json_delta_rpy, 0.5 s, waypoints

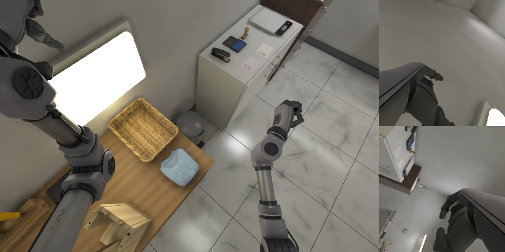R 531 -420 1127, 30 -95 -6, 93 27 26, 8, tips 15 30 108, 22 62 110, 5 43 74, -11 40 66, -27 38 59. L 581 294 1447, 74 4 -67, -67 9 -74, 71, tips 15 12 123, 26 -105 125, 5 -43 74, -11 -40 67, -27 -37 60. Base. Head 0 66. Camera 220 0 1675, 41 0 -91, 0 -100 0

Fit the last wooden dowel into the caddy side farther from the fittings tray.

{"right": {"position": {"x": 2.7, "y": 8.0, "z": 11.5}, "rotation": {"roll": 4.5, "pitch": -1.0, "yaw": 1.9}, "thumb": {"thumb_x": 0.1, "thumb_y": 0.1, "thumb_z": 0.0}, "index": {"index_x": 0.1, "index_y": -0.2, "index_z": 0.1}, "middle": {"middle_x": 0.0, "middle_y": 0.0, "middle_z": 0.1}, "ring": {"ring_x": 0.0, "ring_y": 0.0, "ring_z": 0.1}, "little": {"little_x": -0.4, "little_y": 0.5, "little_z": -0.8}}, "left": {"position": {"x": -0.6, "y": 47.1, "z": 2.3}, "rotation": {"roll": 14.3, "pitch": -12.8, "yaw": -6.0}, "grip": 0.45, "thumb": {"thumb_x": 0.2, "thumb_y": -21.5, "thumb_z": -6.8}, "index": {"index_x": -1.6, "index_y": 15.7, "index_z": -0.4}, "middle": {"middle_x": 0.0, "middle_y": 0.1, "middle_z": 0.7}, "ring": {"ring_x": 0.1, "ring_y": 0.2, "ring_z": 0.2}, "little": {"little_x": 0.1, "little_y": 0.0, "little_z": -0.1}}, "base": {"forward": -0.1, "left": -0.1, "turn_left": 0.0}}
